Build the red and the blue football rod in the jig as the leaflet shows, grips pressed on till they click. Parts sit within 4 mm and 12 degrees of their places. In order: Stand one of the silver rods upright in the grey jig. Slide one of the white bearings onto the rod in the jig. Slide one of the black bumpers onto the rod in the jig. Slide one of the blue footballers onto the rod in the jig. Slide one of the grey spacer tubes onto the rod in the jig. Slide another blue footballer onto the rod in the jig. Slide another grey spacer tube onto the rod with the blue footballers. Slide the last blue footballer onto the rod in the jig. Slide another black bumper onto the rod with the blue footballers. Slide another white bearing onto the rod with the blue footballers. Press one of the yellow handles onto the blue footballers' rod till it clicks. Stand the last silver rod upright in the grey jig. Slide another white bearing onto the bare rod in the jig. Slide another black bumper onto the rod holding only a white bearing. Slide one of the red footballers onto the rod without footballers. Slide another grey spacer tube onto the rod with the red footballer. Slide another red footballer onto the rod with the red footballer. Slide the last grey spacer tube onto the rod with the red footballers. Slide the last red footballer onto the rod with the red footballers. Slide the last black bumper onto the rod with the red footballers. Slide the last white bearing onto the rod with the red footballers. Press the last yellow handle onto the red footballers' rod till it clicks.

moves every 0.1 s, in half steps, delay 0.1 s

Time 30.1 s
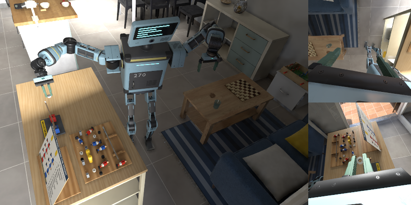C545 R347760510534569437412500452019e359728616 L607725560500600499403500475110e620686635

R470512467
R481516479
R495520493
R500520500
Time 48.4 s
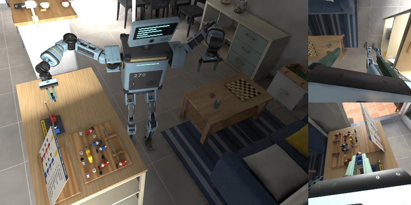C545 R355766510535570437413499450017e361720614 L607725560500600499403500475110e620685635

R454482481
R473506486
R489522495
R498526499
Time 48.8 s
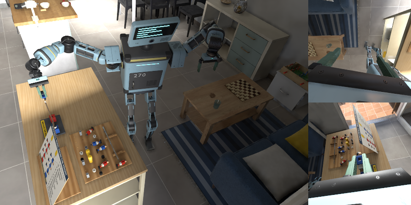C545 R342759505535569436412499452017e359721607 L607725560500600499403500475110e620685635

R500522500
R500518500
R500518500
hold
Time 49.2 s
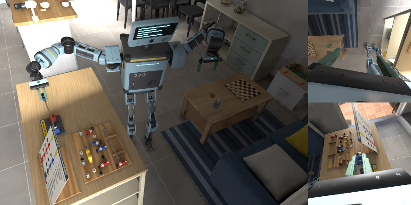C545 R342763505534569436412499452017e359723607 L607725560500600499403500475110e620685635

hold
R500500500
hold
hold
R500518500
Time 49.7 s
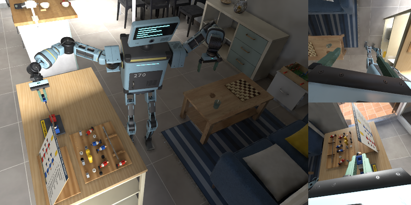C545 R342765505534569436412499452017e359723607 L607725560500600499403500475110e620685635

R500540500
R500564500
R500584500
R500596500
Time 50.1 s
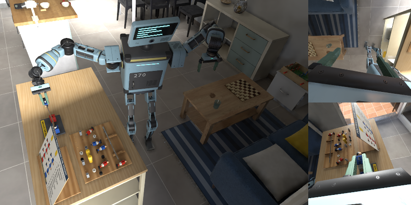C545 R342776505534569436412499452017e358726607 L607725560500600499403500475110e620685635

R500602500
R500604500
R499604502502500501500e493544483
R502604501
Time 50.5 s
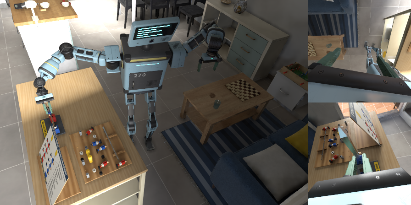C545 R342799505535569436412500452017e356733604 L607725560500600499403500475110e620686635

R500600500
R499586502
R499568502
R500546500
